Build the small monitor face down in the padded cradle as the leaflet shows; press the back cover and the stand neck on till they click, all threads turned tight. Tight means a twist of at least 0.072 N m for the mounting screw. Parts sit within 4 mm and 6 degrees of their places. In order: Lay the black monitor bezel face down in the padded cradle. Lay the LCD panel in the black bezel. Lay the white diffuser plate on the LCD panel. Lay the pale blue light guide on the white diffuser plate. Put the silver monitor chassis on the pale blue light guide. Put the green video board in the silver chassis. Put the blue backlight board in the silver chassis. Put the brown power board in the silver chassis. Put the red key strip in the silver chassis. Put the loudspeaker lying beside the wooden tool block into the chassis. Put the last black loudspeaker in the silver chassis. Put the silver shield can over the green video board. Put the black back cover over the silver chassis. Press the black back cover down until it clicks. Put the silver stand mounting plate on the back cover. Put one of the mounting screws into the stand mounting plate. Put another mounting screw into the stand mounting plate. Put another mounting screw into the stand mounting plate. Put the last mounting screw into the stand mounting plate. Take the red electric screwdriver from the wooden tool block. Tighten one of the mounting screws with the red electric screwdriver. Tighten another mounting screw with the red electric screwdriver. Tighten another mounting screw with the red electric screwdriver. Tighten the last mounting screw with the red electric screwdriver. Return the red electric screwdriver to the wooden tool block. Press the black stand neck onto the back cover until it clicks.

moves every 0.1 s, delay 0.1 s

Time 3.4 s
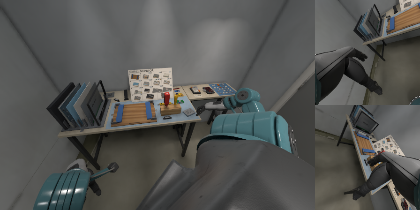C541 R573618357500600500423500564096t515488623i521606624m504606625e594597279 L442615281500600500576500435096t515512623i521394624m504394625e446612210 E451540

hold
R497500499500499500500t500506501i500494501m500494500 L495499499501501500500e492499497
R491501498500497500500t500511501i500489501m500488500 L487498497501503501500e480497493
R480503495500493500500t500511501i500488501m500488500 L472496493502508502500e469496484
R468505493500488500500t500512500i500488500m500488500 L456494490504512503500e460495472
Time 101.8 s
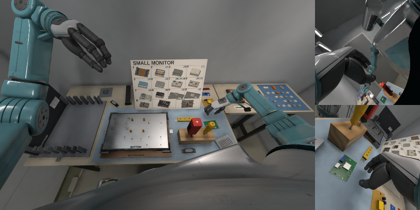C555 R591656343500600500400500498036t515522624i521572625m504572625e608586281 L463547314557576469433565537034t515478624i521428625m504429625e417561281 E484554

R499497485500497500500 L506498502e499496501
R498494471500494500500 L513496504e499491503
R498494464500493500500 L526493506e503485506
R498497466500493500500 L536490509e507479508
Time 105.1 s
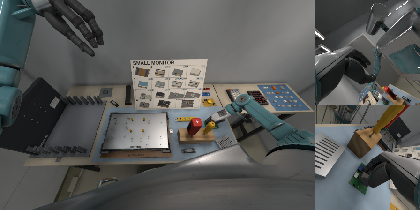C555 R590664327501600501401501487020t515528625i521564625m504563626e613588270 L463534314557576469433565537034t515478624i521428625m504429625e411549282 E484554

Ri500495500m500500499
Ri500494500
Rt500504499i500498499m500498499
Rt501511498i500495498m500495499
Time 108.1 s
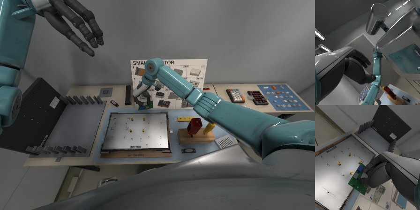C555 R480627339520597488402519493017t515527624i521559625m505560625e548586305 L463534314557576468433565537034t515478624i521428625m504429625e411549282 E484554

R444529478505502508500e472506485
R447534477507502509500e481503489
R454539479508502510500e487503492
R463539482507502511500e489503492
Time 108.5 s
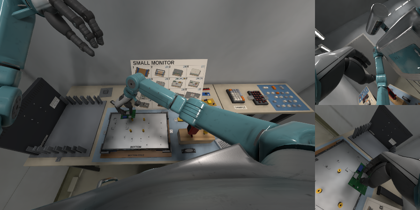C555 R455638330510599493401510496017t515527624i521559625m504560625e535587300 L463534314557576468433565537034t515478624i521428625m504429625e411549282 E484554

R479530489e492502494
R493519496502501504500e496501497
R499510499t502517496i499491497e500501499
R501504500e501501500
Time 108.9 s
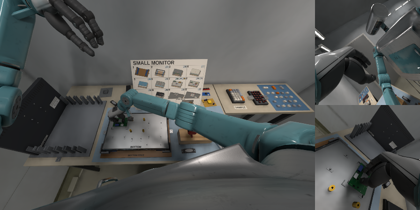C555 R445650325500600499400500498017t515527624i521559625m504560625e531588297 L463534314557576468433565537034t515478624i521428625m504429625e411549282 E484555

Re501502500
hold
hold
hold
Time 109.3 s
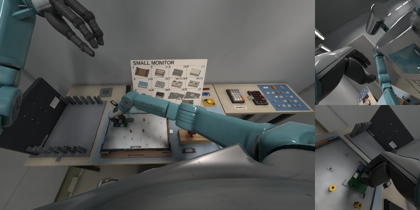C555 R445651325499600500400499498017t515528625i521559625m504560625e532588297 L463534314557576468433565537034t515478624i521428625m504429625e411549282 E484554

hold
R498502499501499498500
R496504499503498497500
R496506499e492494503
R498507500502499498500e494494503
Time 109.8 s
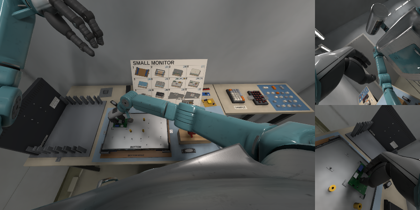C555 R444652324501600501400502497017t515528625i521559625m504560625e530587297 L463534314557576469433565537034t515478624i521428625m504429625e411549282 E484554

R499505501501500499500m500492496e496495502
R499504500e497497501
hold
hold
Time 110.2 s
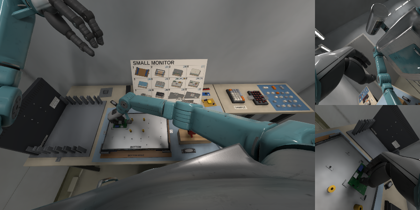C555 R443654325503600503400503497016t515527625i521559625m504559625e528585298 L463534314557576469433565537034t515478624i521428625m504429625e411549282 E484554

hold
Rt500509498i500496499m500497499
Rt500501500i500501500m500500501
Rt500499500m500501500
Rt500499500i500502500m500502500
Rt500498499i500503500m500502499
R501501500t500498500i500504500m500503500
Rt500493499i500513500m500510500
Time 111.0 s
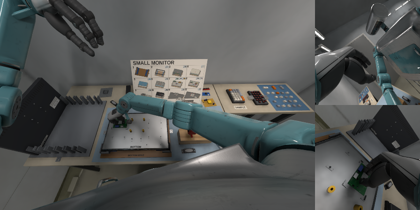C555 R443654325503600503400503497021t515524625i521560625m504561625e528585298 L463534314557576468433565537034t515478624i521428625m504429625e411549282 E484554

Rt500496500i500514500
Rt500499500i500514500
Rt500502500i500510500m500503500
Re499497503
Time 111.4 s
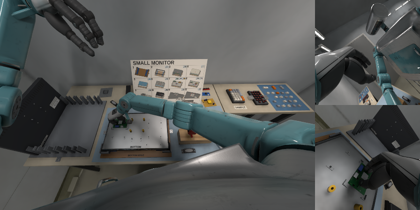C555 R443655325503600503400503497036t515520625i521571625m504570625e528585298 L463534314557576469433565537034t515478624i521428625m504429625e411549282 E484554

R499500500i500506501
Ri500503501
R500499501e500496504
R500494501i500501501e502493508
